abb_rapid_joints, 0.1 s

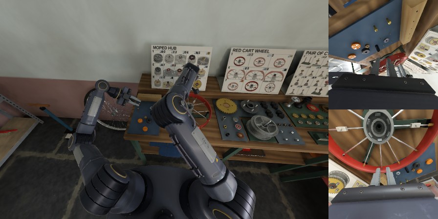R joints -51 75 -82 72 70 80 98, 584 -22 130, 10 26 -96, -89 46 3, 16. L joints 57 94 114 85 -74 94 91, 528 223 114, 11 -75 -65, 85 -27 46, 18. Torso joints 480. Base. Head 5 52. Camera 48 8 678, 61 5 -79, 9 -100 0
T_ROB_R: MoveAbsJ [-51.5,74.7,-81.8,71.7,70.1,79.9,98.1], vmax, fine, tool0;
T_ROB_R: g_MoveTo 15.9;
T_ROB_L: MoveAbsJ [57.4,94.0,114.1,84.7,-73.8,94.0,90.6], vmax, fine, tool0;
T_ROB_L: g_MoveTo 18.5;
Set_torso [479.6];
Set_base [0.0,0.0,0.0];
Set_head [5.0,51.9];

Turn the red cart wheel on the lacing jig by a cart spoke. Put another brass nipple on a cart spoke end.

T_ROB_R: MoveAbsJ [-51.7,77.2,-81.1,73.4,72.6,75.6,99.2], vmax, fine, tool0;
T_ROB_L: MoveAbsJ [56.0,93.0,112.7,75.3,-69.8,97.0,100.3], vmax, fine, tool0;
Set_base [0.0,-0.1,0.0];
